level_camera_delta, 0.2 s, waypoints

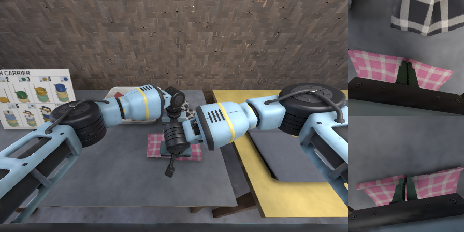R 7 489 232, 0 98 20, -100 0 1, 6. L 0 491 353, 0 99 -15, 100 0 0, 2. Base. Head 0 46. Camera 1306, 0 72 70, 100 0 0

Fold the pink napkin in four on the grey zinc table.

R500492500500500500501 L500490500499500500498 B500499500
